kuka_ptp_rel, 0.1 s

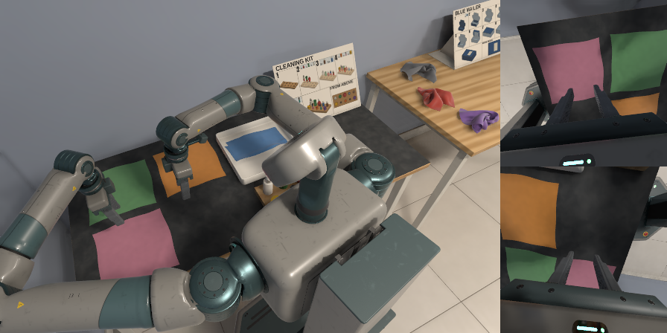R joints 94 2 -81 103 -89 95 22, 487 126 975, 8 5 -100, -98 20 -6, 50. L joints 98 64 -86 117 -82 92 -48, 529 338 975, 6 -9 -99, 98 -20 8, 50. Torso joints 635. Base. Camera -184 315 1810, 55 -38 -75, -60 -80 -4

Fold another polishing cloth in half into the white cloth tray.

R: PTP_REL {A1 -0.03, A2 -1.83, A3 0.08, A4 -2.42, A5 0.28, A6 -0.10, A7 -0.56}
L: PTP_REL {A1 -0.05, A2 1.06, A3 0.14, A4 -1.22, A5 0.25, A6 0.95, A7 -2.34}
SET_torso({t1 -1.0})
